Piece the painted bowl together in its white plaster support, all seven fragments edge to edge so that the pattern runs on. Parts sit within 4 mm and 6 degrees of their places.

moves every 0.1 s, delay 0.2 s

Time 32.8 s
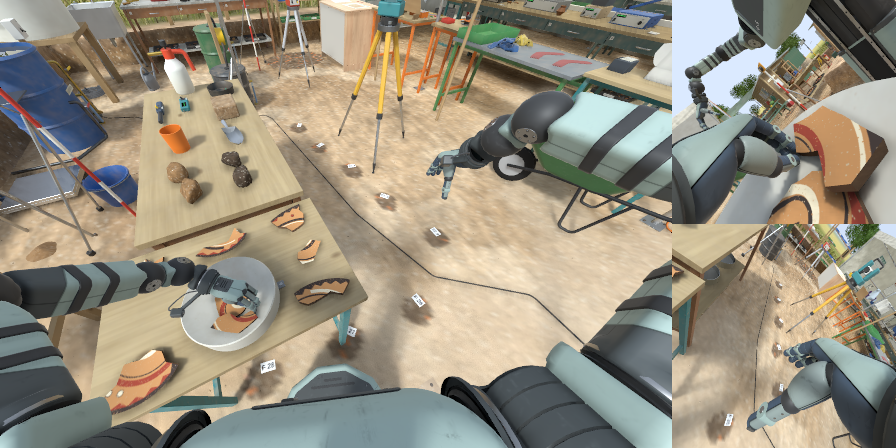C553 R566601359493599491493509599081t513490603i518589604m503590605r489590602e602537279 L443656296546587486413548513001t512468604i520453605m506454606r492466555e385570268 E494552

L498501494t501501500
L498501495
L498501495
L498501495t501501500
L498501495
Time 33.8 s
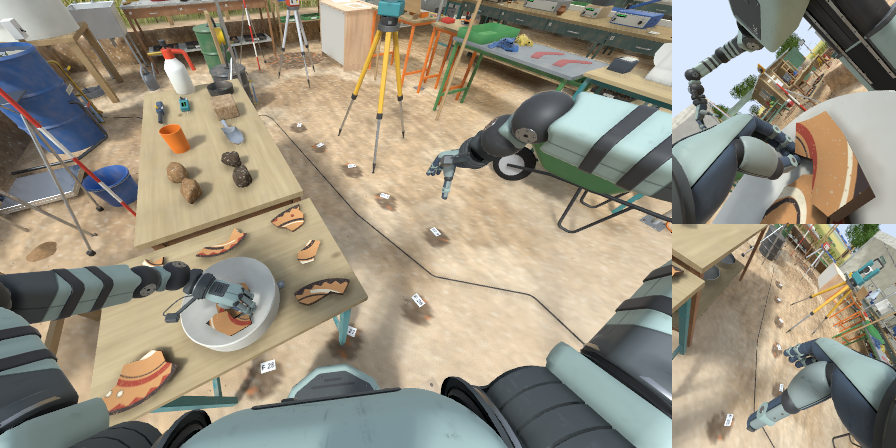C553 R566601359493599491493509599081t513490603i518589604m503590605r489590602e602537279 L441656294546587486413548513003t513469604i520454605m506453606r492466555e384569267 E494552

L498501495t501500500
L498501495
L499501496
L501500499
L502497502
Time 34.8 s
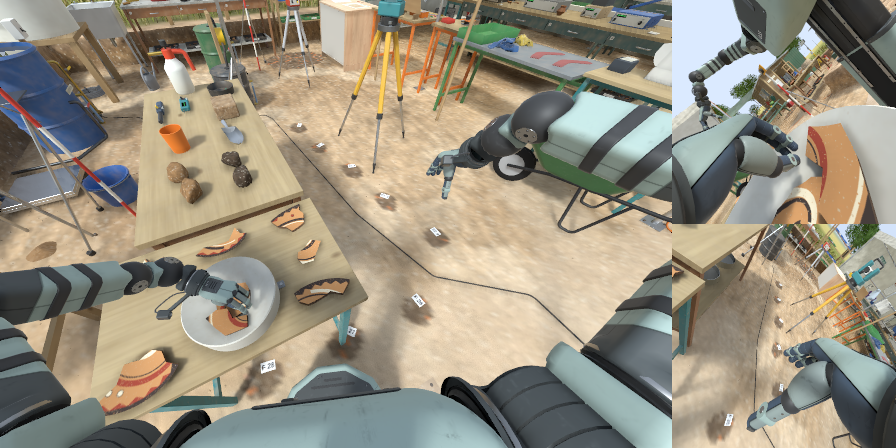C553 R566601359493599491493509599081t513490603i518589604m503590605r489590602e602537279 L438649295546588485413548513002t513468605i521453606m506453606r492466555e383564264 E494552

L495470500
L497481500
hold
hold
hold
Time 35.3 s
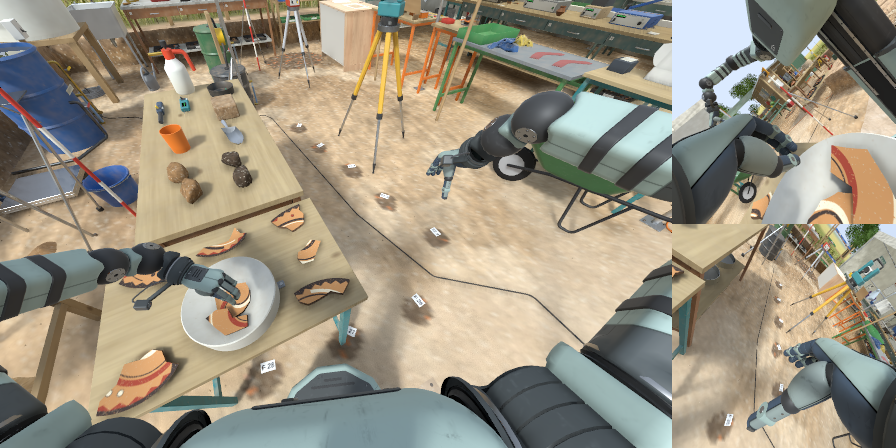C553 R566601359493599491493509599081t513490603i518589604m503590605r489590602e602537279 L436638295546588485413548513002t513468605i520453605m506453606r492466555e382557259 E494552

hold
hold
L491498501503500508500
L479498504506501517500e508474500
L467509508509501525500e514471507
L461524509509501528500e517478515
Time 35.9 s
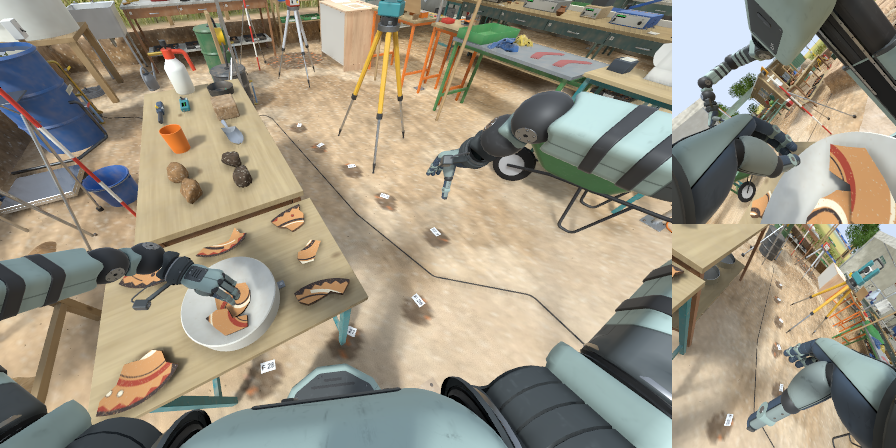C553 R566601359493599491493509599081t513490603i518589604m503590605r489590602e603537279 L433638296539591487410540515002t513468605i520453605m506453606r492466555e384552258 E494552

L468531508508501524500
L481530504506501516500
L491519501503500508500
hold
hold
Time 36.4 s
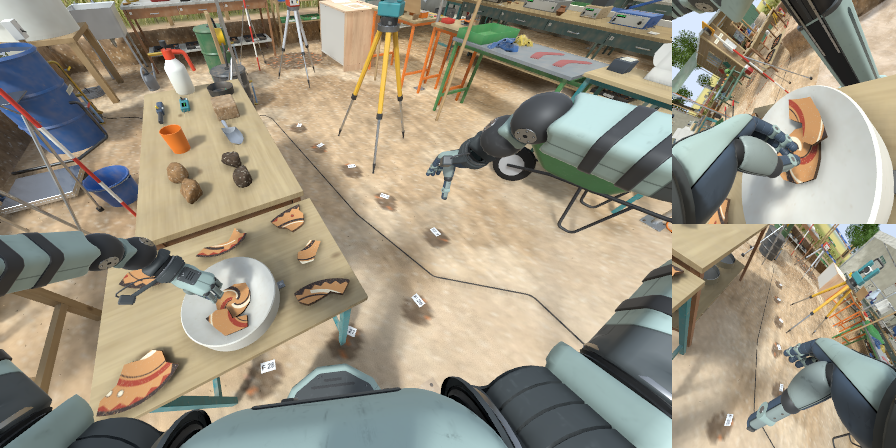C553 R566602359493599491493509599081t513490603i518589604m503590605r489590602e602537279 L417650300502600499402502519002t513468605i520453605m506453606r492466555e389547264 E494552

L501499499
L501500499
L502503499
L504506498
L505507498
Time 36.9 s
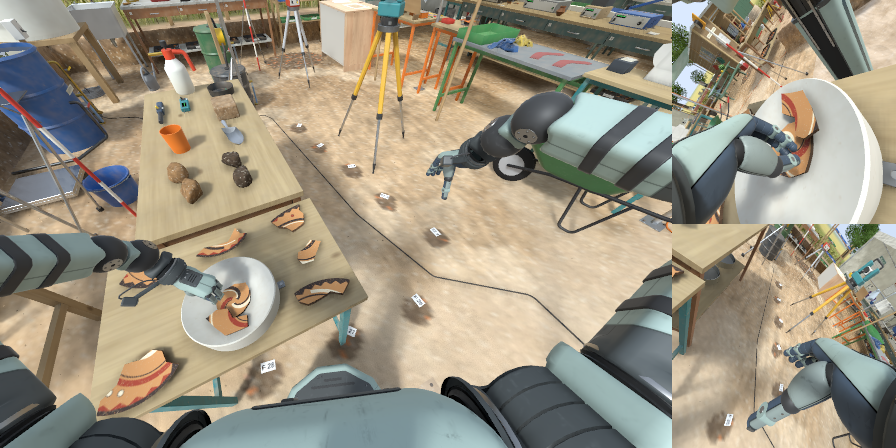C553 R566602359493599491493509599081t513490603i518589604m503590605r489590602e602537279 L417652300500600500402500519002t513468605i520453605m506453606r492466555e389548265 E494552

L504507498501501500500
L502507498
L501506498
L501503496
L502501494
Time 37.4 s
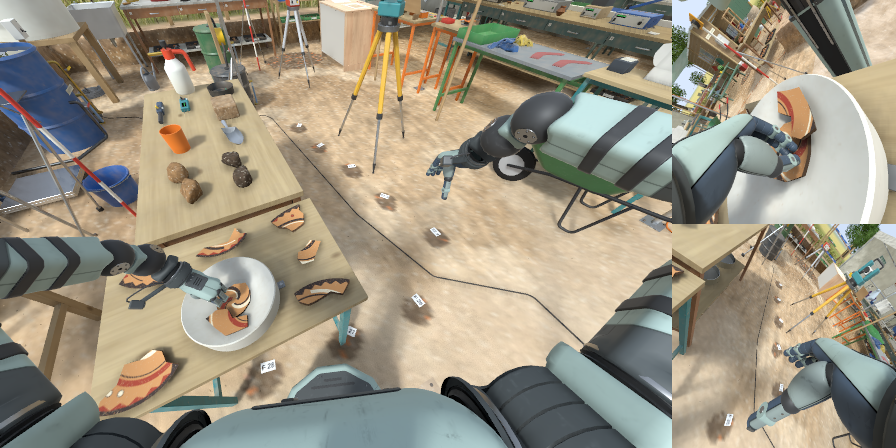C553 R566602359493599491493509599081t513490603i518589604m503590605r489590602e602537279 L418656300500600500402500519002t513468605i520453605m506453606r492466555e389550267 E494552

L502500493
L501499494
L500499495
L501499495
L501500495
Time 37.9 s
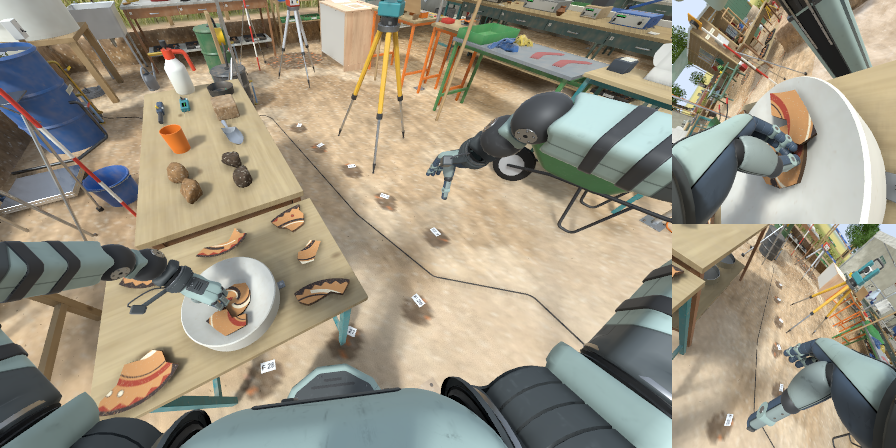C553 R566602359493599491493509599081t513490603i518589604m503590605r489590602e602537279 L419657297500600501402500519002t513468605i519453605m506453606r492466555e389549266 E494552

L501500495i501500501
L501499495
L501499495
L501500495
L501500495
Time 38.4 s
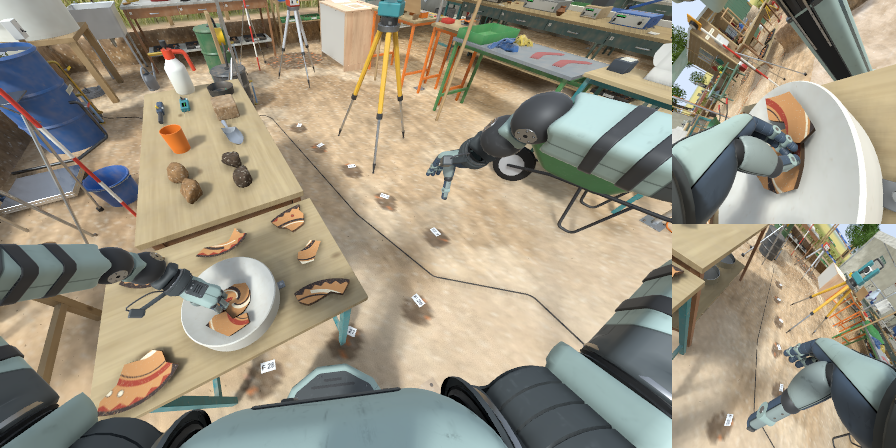C553 R566602359493599491493509599081t513490603i518589604m503590605r489590602e602537279 L419657295500600501402500519002t513468605i520454606m506453606r492466555e388549265 E494552

L501499495i500499500
L501499495
L501499496
L501500496
L501500495
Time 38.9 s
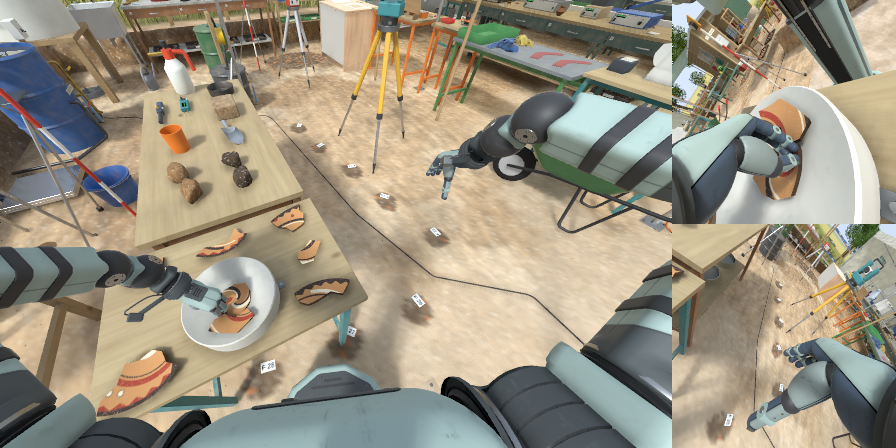C553 R566602359493599491493509599081t513490603i518589604m503590605r489590602e602537279 L420657293500600501402500519002t513468605i520454605m506453606r492466555e388548264 E494552

L501500495
L501500495
L501499496i500499500
L501499496500500501500
L501499496
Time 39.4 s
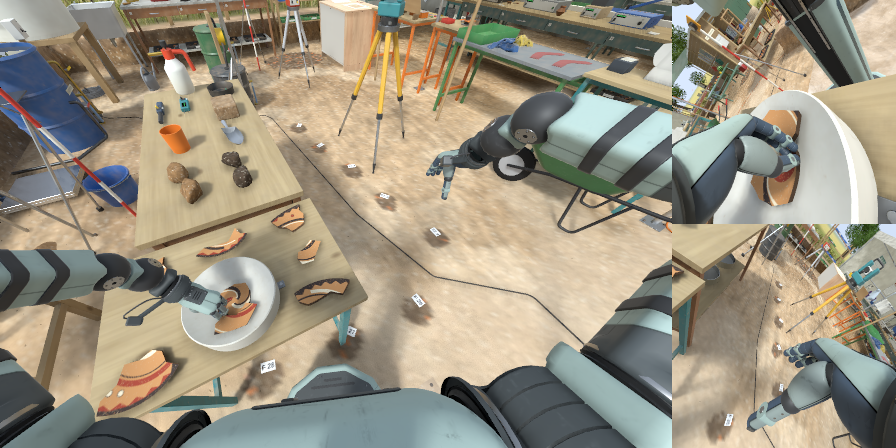C553 R566602359493599491493509599081t513490603i518589604m503590605r489590602e602537279 L420657291500600501402500519002t513468605i520454605m506453606r492466555e388548263 E494552

L501500496
L501500496
hold
L500499498m499500500
L500498501
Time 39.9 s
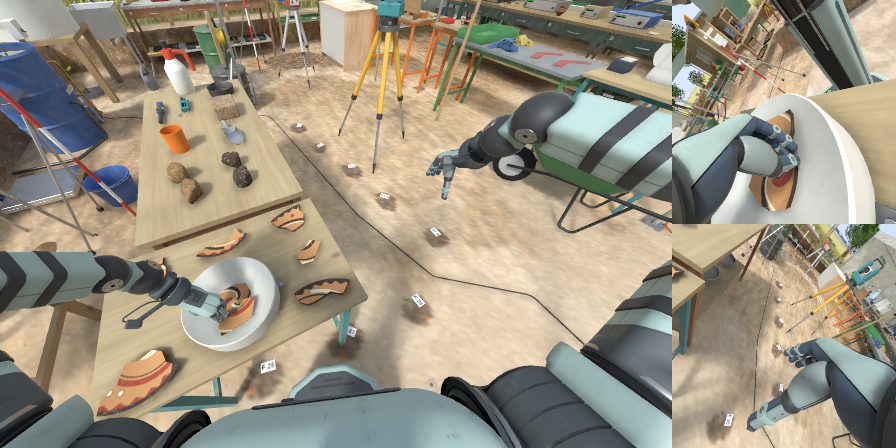C553 R566602359493599491493509599081t513490603i518589604m503590605r489590602e602537279 L421657290500600500402499519002t513468605i520453605m506453605r492466555e388548263 E494552

L499496504
L499487503
L500477501
L500471499
L500468498e501483483
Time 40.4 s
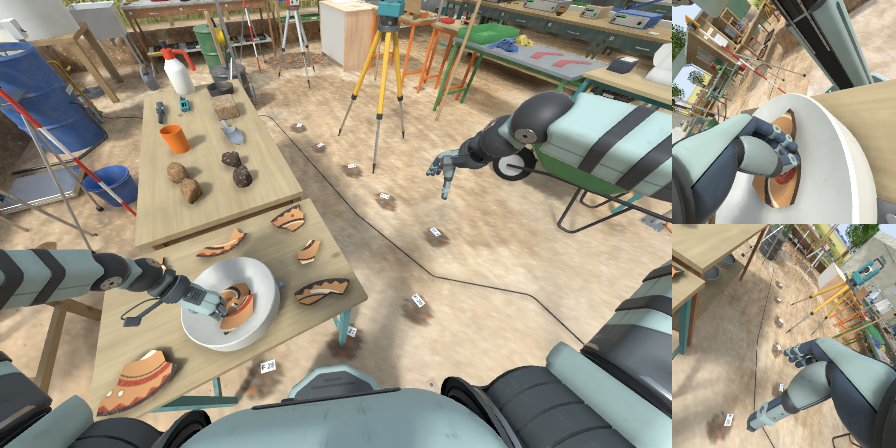C553 R566602359493599491493509599081t513490603i518589604m503590605r489590602e602537279 L421653291500600500402500520002t513468605i520453605m505453605r492466555e388544261 E494552

L500467498
L500470498
L500481499
hold
hold
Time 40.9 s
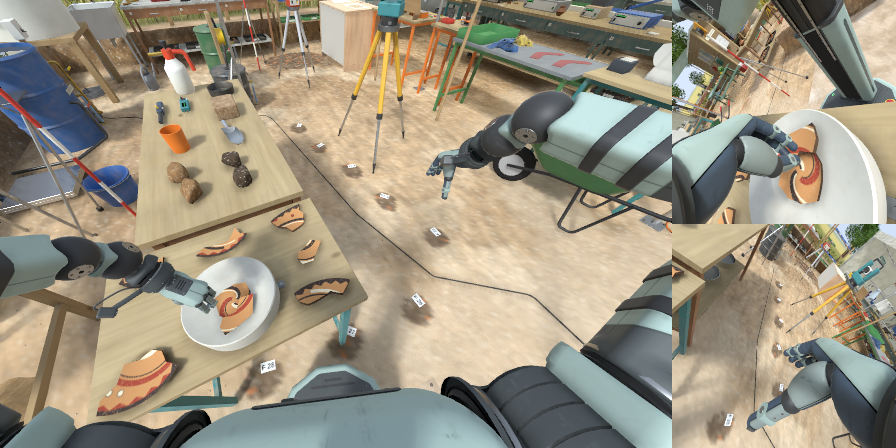C553 R566601359493599491493509599081t513490603i518589604m503590605r489590602e602537279 L421637291500600501402500520002t513468605i520453605m505453605r492466555e389535253 E494552

hold
hold
hold
L504503500499500499500t500504500i500497500m500497500
L508507502497500497500t500507500i500493500m500493500
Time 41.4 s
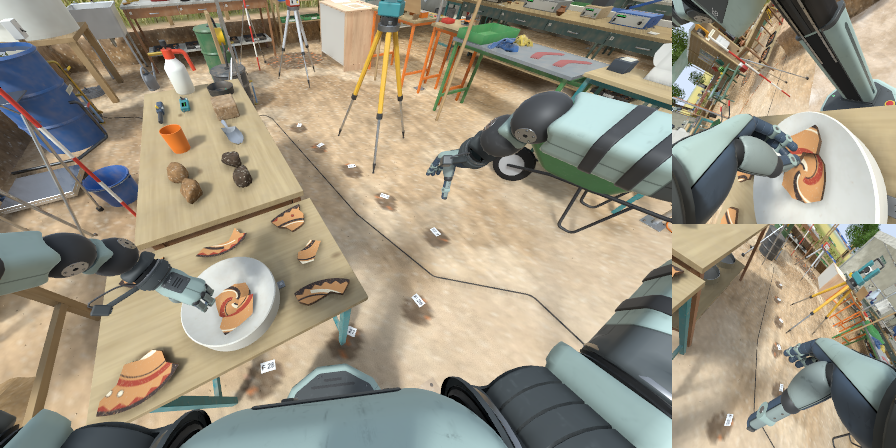C553 R566601359493599491493509599081t513490603i518589604m503590605r489590602e602537279 L421637291500600500402500520002t513468605i520453605m505453605r492466555e390535253 E494552

L510510503496500496500t500510500i500491500m500490500
L512511503495501495500t500511500i500489500m500489500
L513512503495501495500t500512500i500489500m500489500
L514513503494501495500t500512500i500489500m500489500
L514512503494501494500t500512500i500489500m500489500
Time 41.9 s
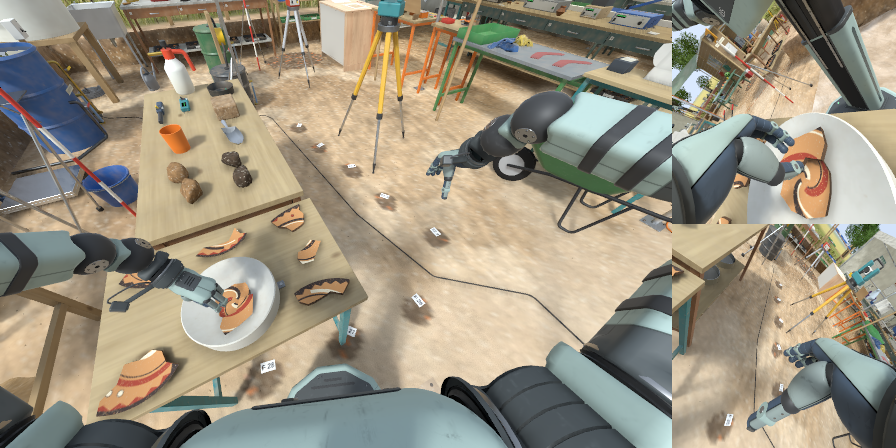C553 R566602359493599491493509599081t513490603i518589604m503590605r489590602e602537279 L426642293507599493402508520028t513481605i520440605m505440605r492466555e389541260 E494552

L513512503494501494500t500512500i500489500m500489500
L511511502494501494500t500509500i500491500m500491500
L510511501494501494500
L509509500496500495500
L508507499497500496500
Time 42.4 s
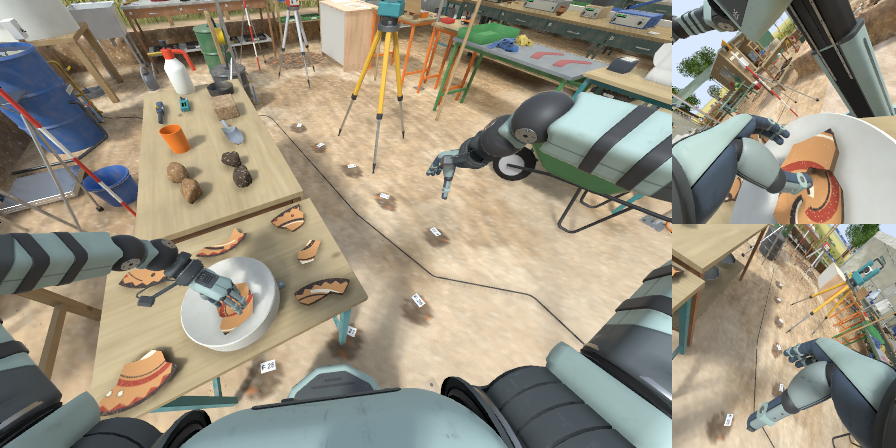C553 R566601359493599491493509599081t513490603i518589604m503590605r489590602e602537279 L433648294517597481404521520059t513496605i520425605m505425606r492466555e390551269 E494552

L507505499
L505504499
L503502499500500500500
L501500499
hold
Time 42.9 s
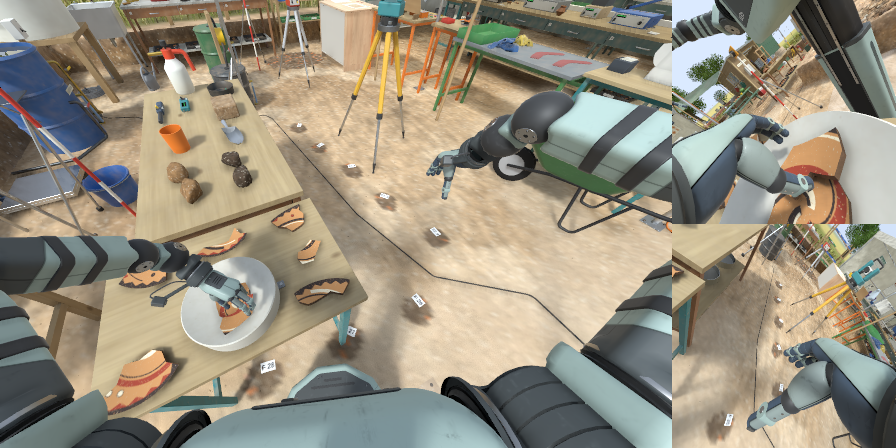C553 R566601359493599491493509599081t513490603i518589604m503590605r489590602e602537279 L436651294521595478405525520060t513497605i520424605m505424605r492466555e391555272 E494552

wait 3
L500501499
L501503499
L501505498
L501505498
L501505498
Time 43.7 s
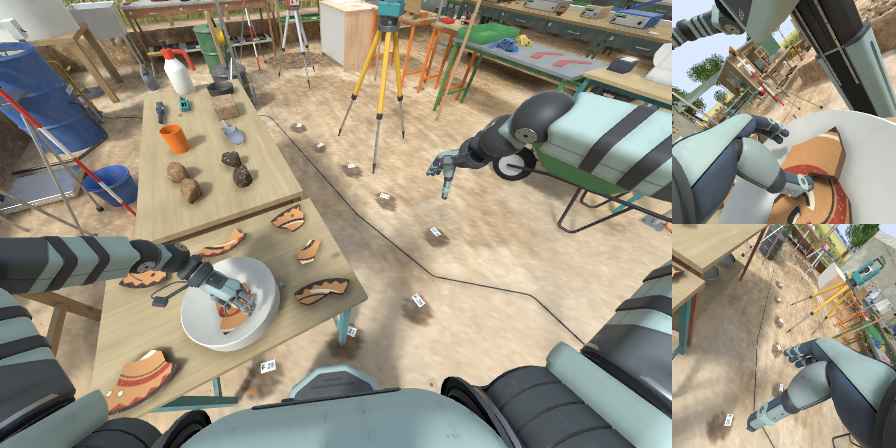C553 R566601359493599491493509599081t513490603i518589604m503590605r489590602e602537279 L436652294521595478405525520060t513497605i520424605m505424605r492466555e391556272 E494552

L502505498
L502505498
L501504498
L500504498
L500503498
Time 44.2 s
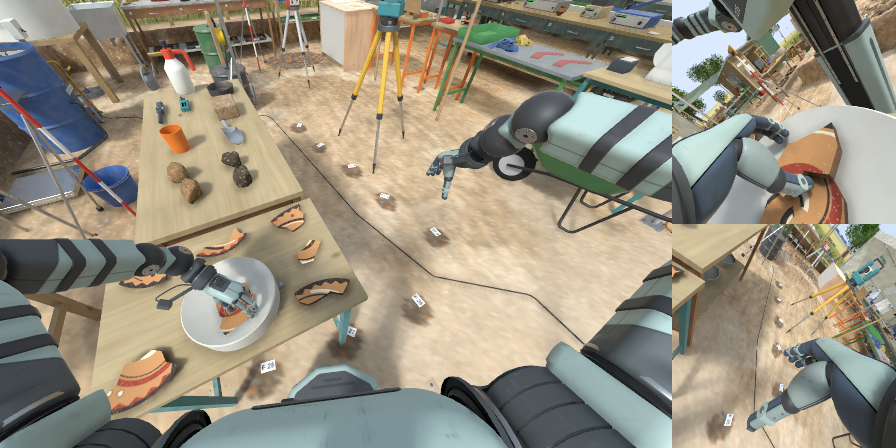C553 R566601359493599491493509599081t513490603i518589604m503590605r489590602e602537279 L437655294521595478405525520060t513497605i520424605m505424605r492466555e391558273 E494552

L500499499
hold
hold
hold
hold
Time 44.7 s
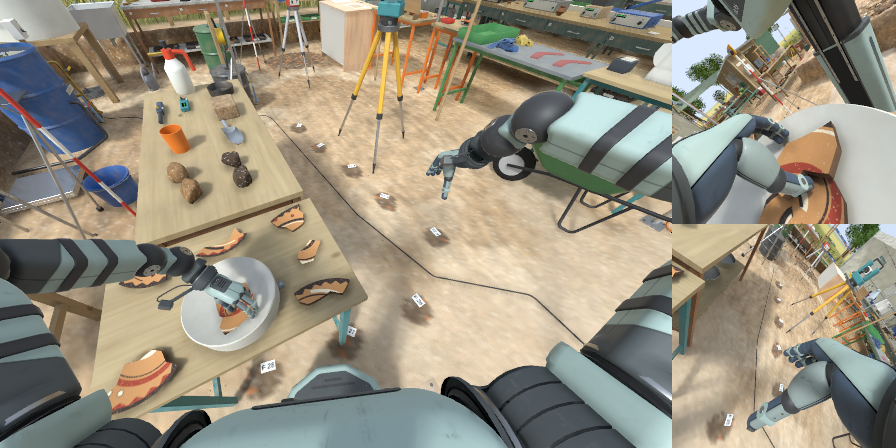C553 R566602359493599491493509599081t513490603i518589604m503590605r489590602e602537279 L437656294520595478405525520060t513497605i520424605m505424605r492466555e391558274 E494552

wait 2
L499499499t500499500i500501500m500502500
Lt500496500i500505500m500505500
hold
Lt500496500i500505500m500505500
Lt500496500i500505500m500505500
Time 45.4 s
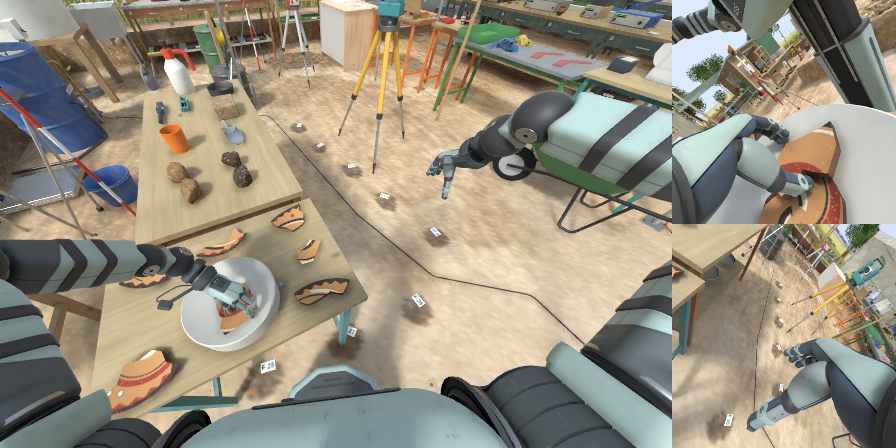C553 R566601359493599491493509599081t513490603i518589604m503590605r489590602e602537279 L437655293521595478405525520055t513495605i520427605m505427606r492466555e391558273 E494552

Lt500496500i500505500m500505500
Lt500496500i500505500m500505500
Lt500496500i500505500m500505500
Lt500496500i500505500m500505500
Lt500501500i500505500m500506500
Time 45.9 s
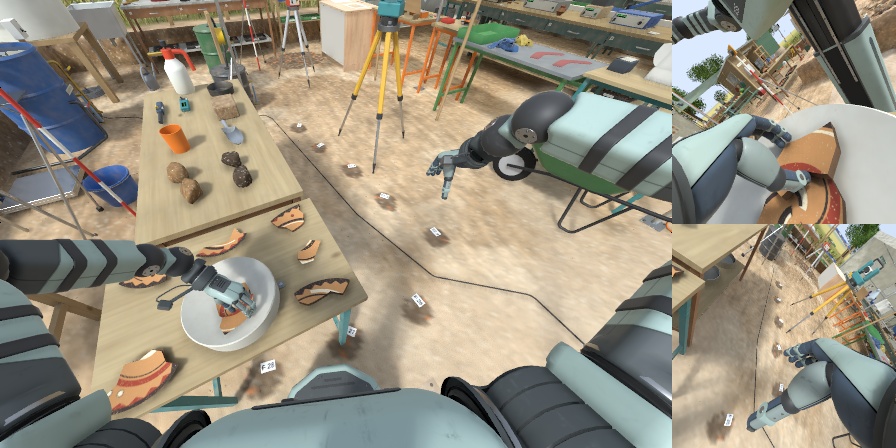C553 R566601359493599491493509599081t513490603i518589604m503590605r489590602e602537279 L437655294521595478405525520042t513490605i520435605m505434606r492466555e391558273 E494552

Li500506500m500506500
Li500506500m500506500
Li500506500m500506499
Li500506500m500507499
Li500506500m500506500
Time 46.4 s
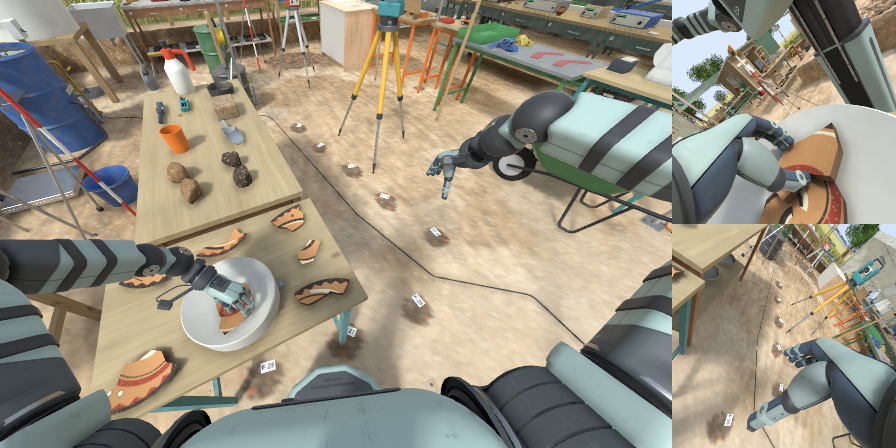C553 R566601359493599491493509599081t513490603i518589604m503590605r489590602e602537279 L437655294521595478405525520037t513491605i520443606m505440606r492466555e391557273 E494552

Li500506500m500505500
Li500506500m500505500
Li500506500m500506500
Li500506500m500506500
Li500505500m500506500
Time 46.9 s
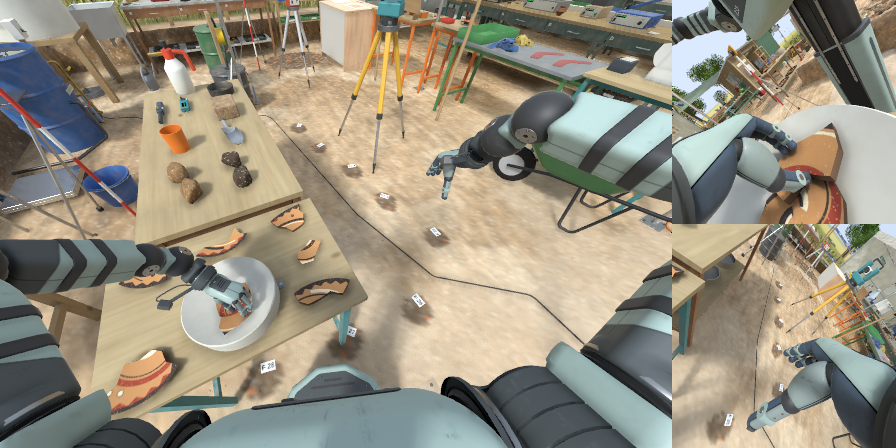C553 R566601359493599491493509599081t513490603i518589604m503590605r489590602e602537279 L437655294521595478405525520029t513491605i520452606m505447606r492466555e391557273 E494552

Lm500507499
Lm500507499
Lm500506500
Lt500492500i499503499m500501499
Lr500500498
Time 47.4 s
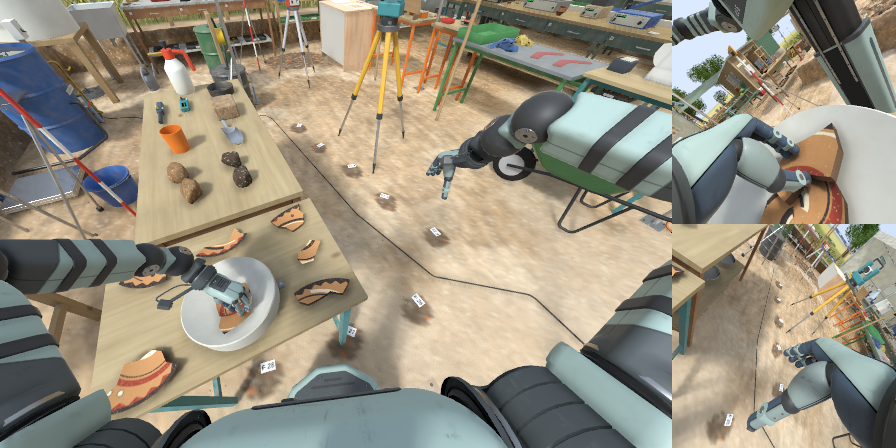C553 R566602359493599491493509599081t513490603i518589604m503590605r489590602e602537279 L437655294521595478405525520023t513491605i520458606m505455605r492466555e391557273 E494552

Lt500491500i499504499m500502499
Lt500492499i500503499r500500498
Lr500500498
Lt500493499i500498501m500503500
Li500497501
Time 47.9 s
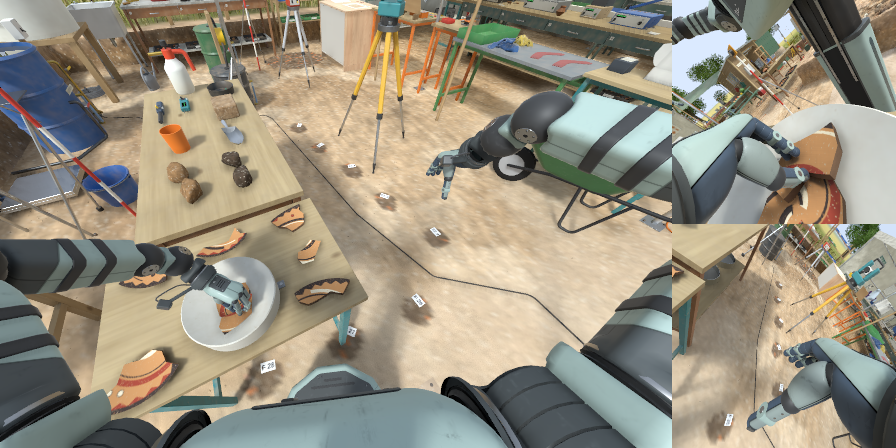C553 R566601359493599491493509599081t513490603i518589604m503590605r489590602e602537279 L436655294521595478405525520013t513485605i519463604m505457605r492466553e391557273 E494552

L501498498t500498500i502490502m500494501r500500501
L501496498t500504500i503477503m501480502r500500502
L501495500501498501500t500509500i501470501m500471500r500500503
L500495502501496502500t500509500i500475500
L500497505501493503500i498485498m499487499r500500502
L499498507502490505500i499492498
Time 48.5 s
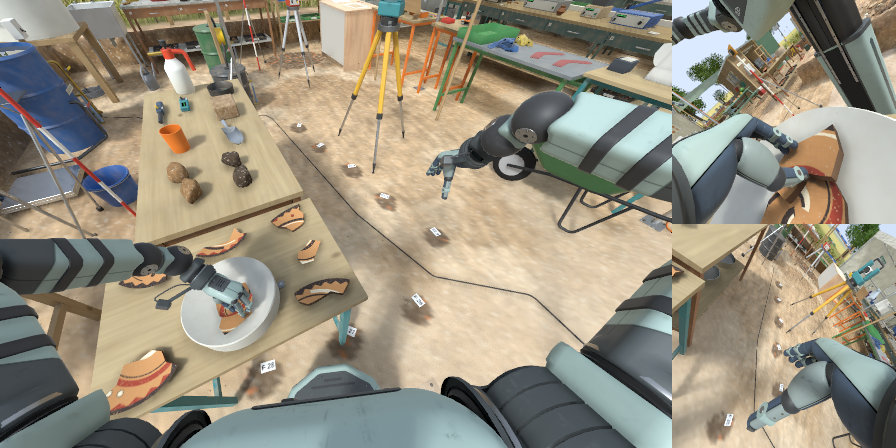C553 R566601359493599491493509599081t513490603i518589604m503590605r489590602e602537279 L437654294520596479405524518040t513490605i521439608m506435606r492466554e391556272 E494552

L499498509502488506500
L499498509502487507500
L499499509502488506500
L499499508502489506500
L500500506502492504500
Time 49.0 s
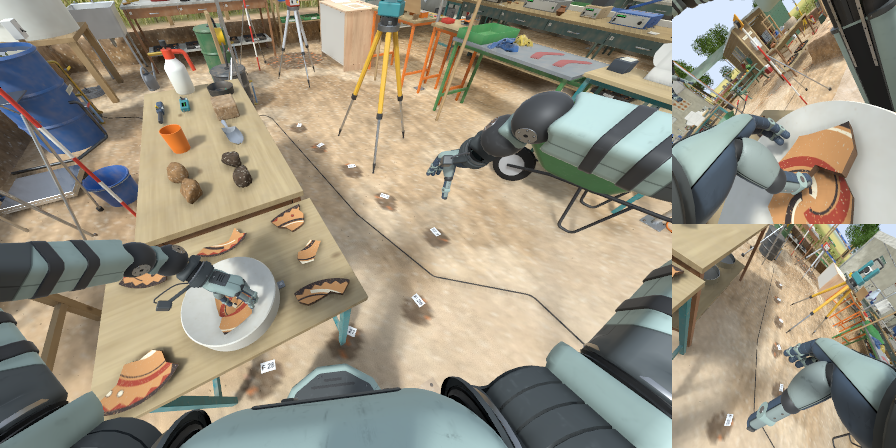C553 R566601359493599491493509599081t513490603i518589604m503590605r489590602e602537279 L436653299513598485401514499053t513494604i520428605m505427605r492466556e388554268 E494552

L500500504501494503500
hold
hold
hold
L500503498501500499500
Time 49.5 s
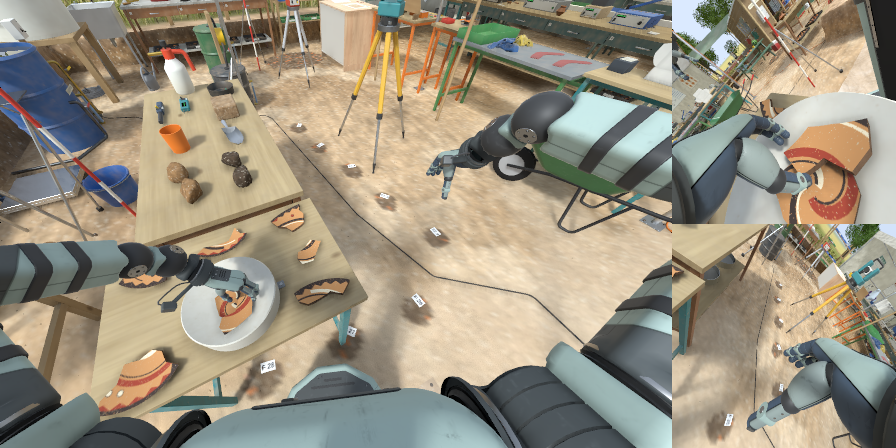C553 R566601359493599491493509599081t513490603i518589604m503590605r489590602e602537279 L436653302509599488401508488053t513494604i520427605m505427605r492466556e388553266 E494552

L500506498
L500507498500500499500
L501507499
L501505499
L500503499
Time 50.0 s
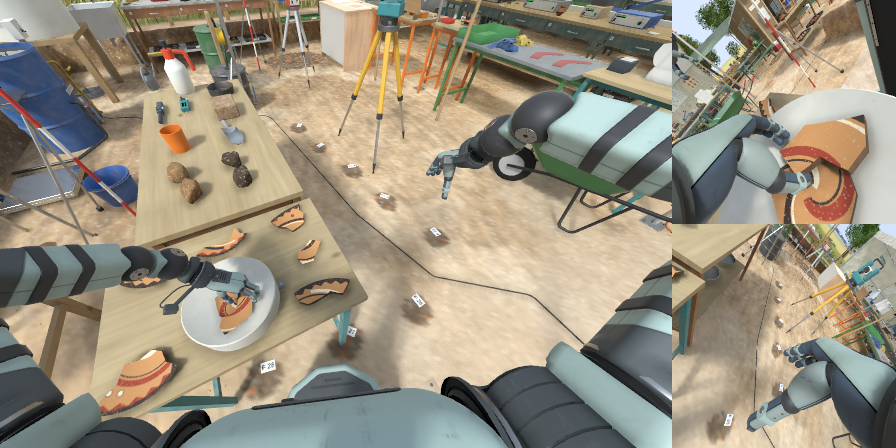C553 R566601359493599491493509599081t513490603i518589604m503590605r489590602e602537279 L436656301511599488401509488053t513494604i520427605m505427605r492466556e387555267 E494552

L500501498
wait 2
Lt500497500i500502500m500502500
Lt500498500i500501500m500501500
Lt500494500i500502500m500503500r500500499
Lt500498500m500501500r499500500
Lt500498500m500501500r499500500
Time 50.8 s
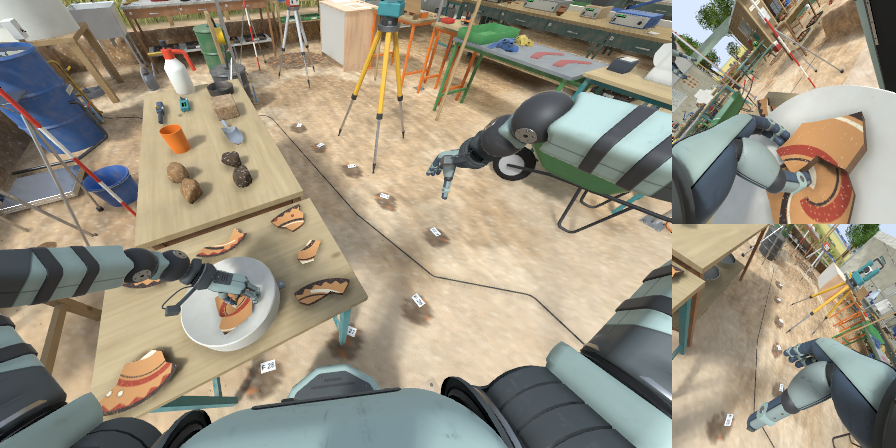C553 R566601359493599491493509599081t513490603i518589604m503590605r489590602e602537279 L436657301511599488401509488050t513492604i520429605m505429605r492466556e387556268 E494552

Lt500495500i500503500m500503500r500500499
Lt499500500i500501500m500501500r501500500
L501501499i500501500m500501500
Lt500499500i500502500m500502500
Lt500496500i500505500m500505500
Li500505500m500505500
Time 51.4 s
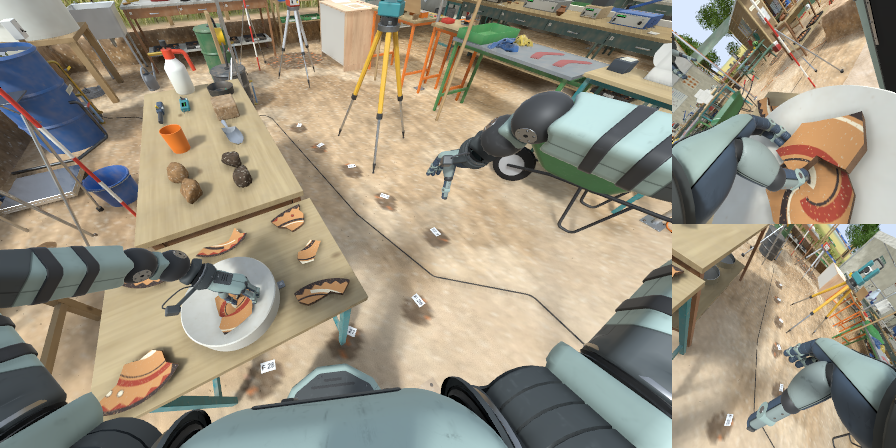C553 R566601359493599491493509599081t513490603i518589604m503590605r489590602e602537279 L436657301511599488401509488045t512488604i520431605m505431605r492466555e388556268 E494552

L500500499t500499500i500502500m500505500
Lt500501500i500499500m500505500
Li500501500m500501500
Lt501494499i500503499m500501499r500500499
Lt501490499i500504500m500502499r500500497
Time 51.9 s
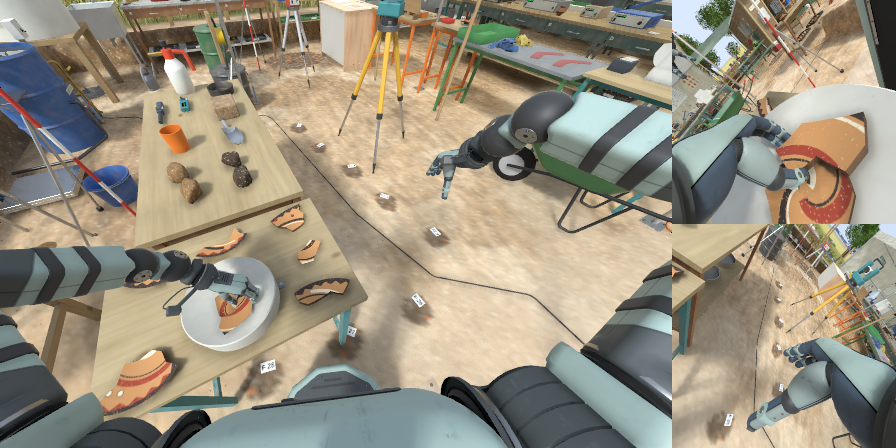C553 R566601359493599491493509599081t513490603i518589604m503590605r489590602e602537279 L436658301511599488401509488039t512488605i520434605m505437606r492466555e388556268 E494552

Lt501491499
Li500504500m500504499
Lt500494499r500500498
Lr500500498
Lr500500498
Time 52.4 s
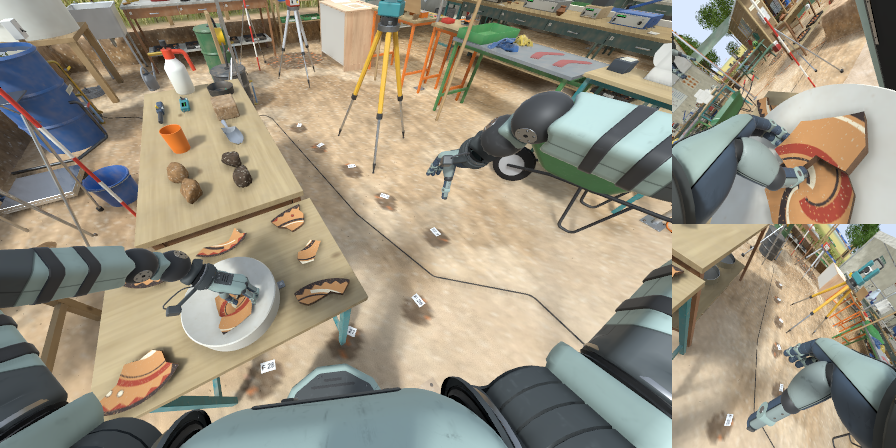C553 R566601359493599491493509599081t513490603i518589604m503590605r489590602e602537279 L436658301511599488401509488036t513485604i520435606m505437605r492466553e388556268 E494552

hold
L500498499t500493499r499499498
L501497499500501500500
L501498497499504498500
L501499496498507497500
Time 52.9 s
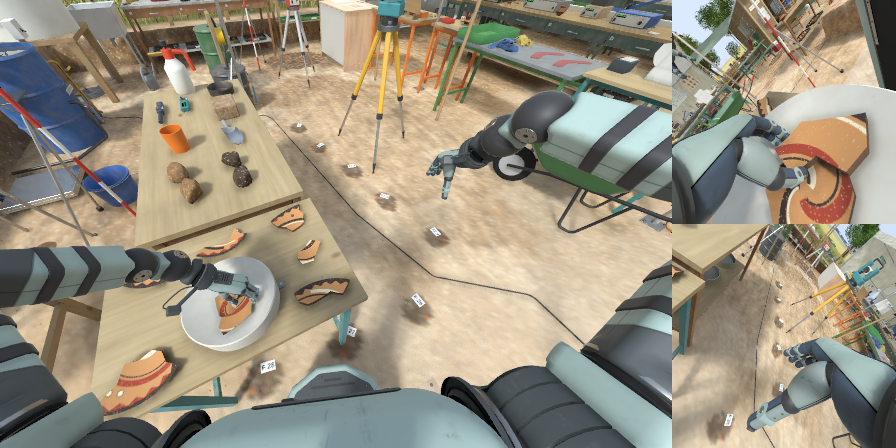C553 R566601359493599491493509599081t513490603i518589604m503590605r489590602e602537279 L436657301511599488401509489036t512485604i520436605m505438605r491465549e388556268 E494552

L501499495498509497500
L501498494497511496500
L501498492497512495500
L501498492497513495500
L501498491496514496500
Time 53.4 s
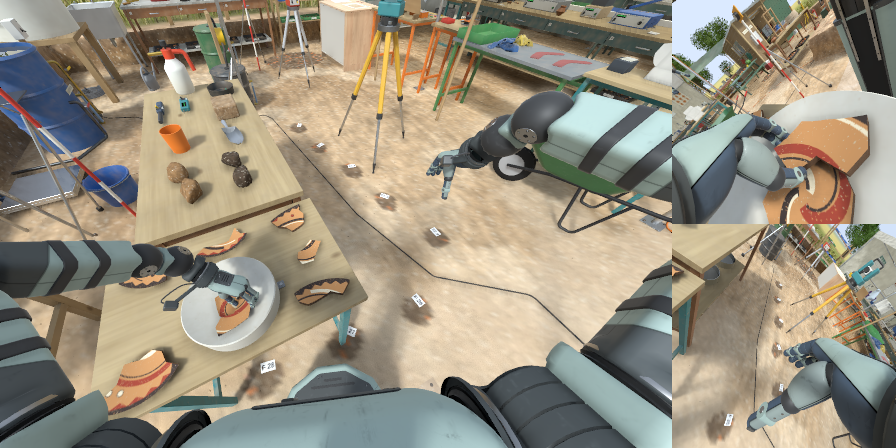C553 R566601359493599491493509599081t513490603i518589604m503590605r489590602e602537279 L437656298515597482401516505035t512485604i520436605m505438605r491465549e391557272 E494552

L501497491496514495500
L501497491496515495500
L501498491496515495500
L501499491495515495500
L501499490495514495500
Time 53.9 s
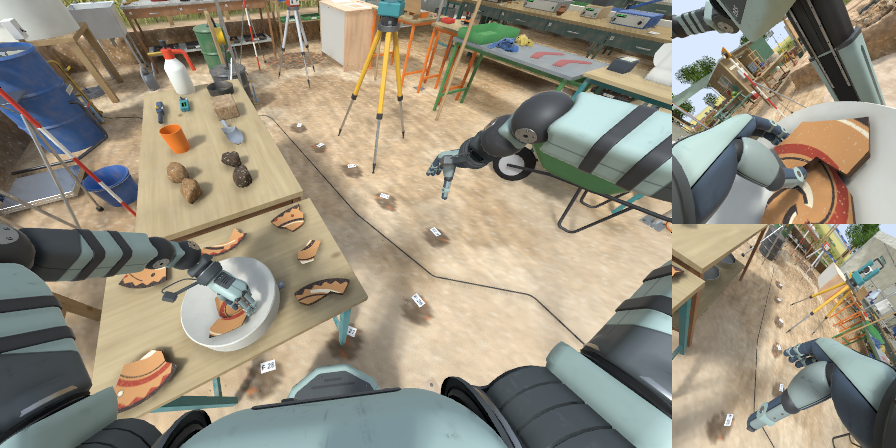C553 R566601359493599491493509599081t513490603i518589604m503590605r489590602e602537279 L437655294517594470408526530035t512485604i520436605m505438605r491465549e397558280 E494552

L501499490496514495500
L500499490497513495500t502493499i499504499m500504499r500499499
L500498491497512495500
L500498492497511496500
L500498492497510497500
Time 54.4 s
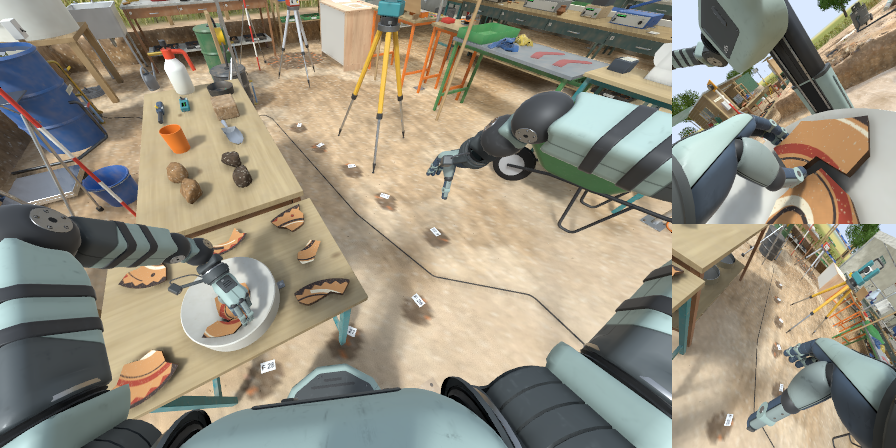C553 R566601359493599491493509599081t513490603i518589604m503590605r489590602e602537279 L437655289517590459421537549035t513485604i520437605m505438605r491464548e405560286 E494552

L500498494497509497500
L500498496
hold
hold
Lt500495500i500503500m500502500
